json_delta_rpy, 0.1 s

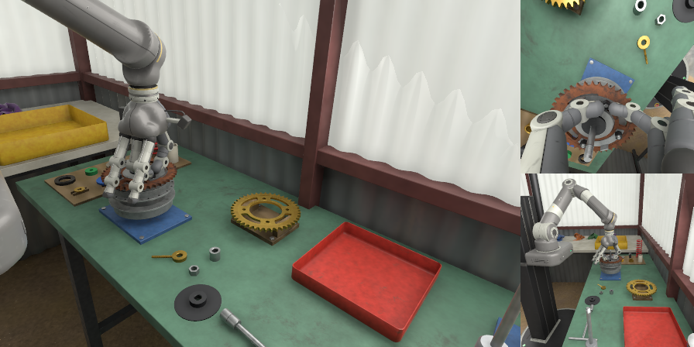R 438 113 883, 0 0 -100, -86 -51 0, 6, tips 0 -17 159, 30 112 167, 0 12 160, -30 112 168. Base. Camera 140 -581 1243, 61 66 -44, 75 -66 5

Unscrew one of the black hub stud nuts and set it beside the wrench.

{"arm": {"position": {"x": 0.7, "y": -0.5, "z": 0.1}, "rotation": {"roll": 0.0, "pitch": 0.0, "yaw": 12.1}, "grip": 0.00, "thumb": {"thumb_x": 0.0, "thumb_y": 1.1, "thumb_z": -0.9}, "index": {"index_x": 0.0, "index_y": -2.4, "index_z": 1.5}, "ring": {"ring_x": 0.0, "ring_y": -1.1, "ring_z": 0.5}}}
